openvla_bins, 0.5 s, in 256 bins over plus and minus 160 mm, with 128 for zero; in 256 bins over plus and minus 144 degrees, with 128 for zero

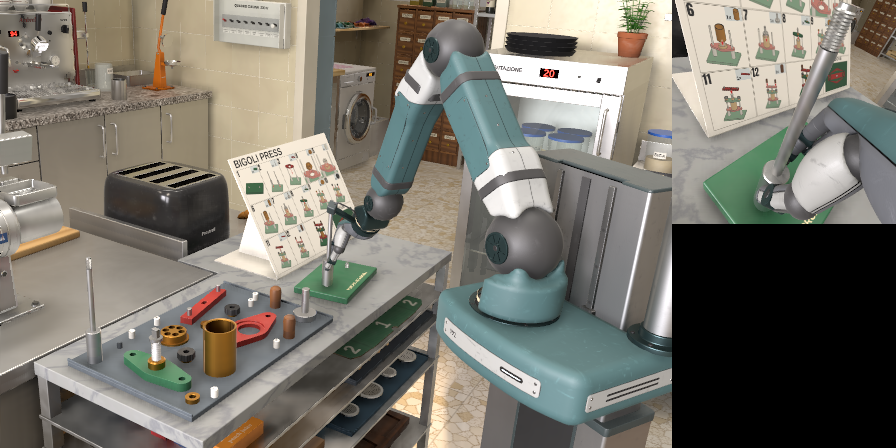R -15 83 1560, -47 83 30, 1 -33 94, 12, tips 16 27 125, 15 63 126, 7 45 63. Base. Camera 670, 6 -94 -33

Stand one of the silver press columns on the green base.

128 128 128 128 128 128 71 128 118 129 128 141 128 128 126 134 128 128 128
